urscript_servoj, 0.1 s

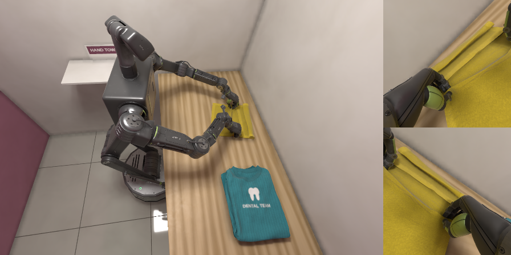R joints 63 5 -87 62 29 -58 74, 600 31 15, 3 5 -100, 100 1 3, 3, tips 16 44 120, 21 61 124, 4 62 124, -13 62 121, -28 64 109. L joints 45 35 -50 68 46 -47 17, 625 256 15, 3 -5 -100, -99 16 -4, 4, tips 17 -43 120, 20 -61 124, 4 -64 124, -12 -61 121, -28 -64 109. Torso joints 462. Base. Camera 233 -625 1020, 7 56 -82, 100 -2 7
servoj([1.1006, 0.0932, -1.5235, 1.0809, 0.5065, -1.0197, 1.2835]) # right
rq_move(248) # right
set_thumb([0.016, 0.044, 0.120]) # right
set_index([0.021, 0.061, 0.124]) # right
set_middle([0.004, 0.062, 0.124]) # right
set_ring([-0.013, 0.062, 0.121]) # right
set_little([-0.028, 0.064, 0.109]) # right
servoj([0.7879, 0.6112, -0.8664, 1.1911, 0.7949, -0.8163, 0.2921]) # left
rq_move(245) # left
set_thumb([0.017, -0.043, 0.120]) # left
set_index([0.020, -0.061, 0.124]) # left
set_middle([0.004, -0.064, 0.124]) # left
set_ring([-0.012, -0.061, 0.121]) # left
set_little([-0.028, -0.064, 0.109]) # left
set_torso([0.462])
set_base([0.000, 0.000, 0.0000])

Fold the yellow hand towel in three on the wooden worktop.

servoj([1.0941, 0.0882, -1.5254, 1.0676, 0.5091, -1.0128, 1.2804]) # right
rq_move(250) # right
set_thumb([0.016, 0.041, 0.122]) # right
set_index([0.021, 0.058, 0.124]) # right
set_middle([0.004, 0.061, 0.125]) # right
set_ring([-0.013, 0.059, 0.121]) # right
set_little([-0.028, 0.061, 0.109]) # right
servoj([0.7857, 0.6067, -0.8693, 1.1756, 0.7996, -0.8116, 0.2832]) # left
rq_move(241) # left
set_thumb([0.016, -0.039, 0.122]) # left
set_index([0.020, -0.060, 0.124]) # left
set_middle([0.004, -0.062, 0.124]) # left
set_ring([-0.012, -0.060, 0.121]) # left
set_little([-0.028, -0.061, 0.109]) # left
set_base([0.000, 0.000, 0.0001])
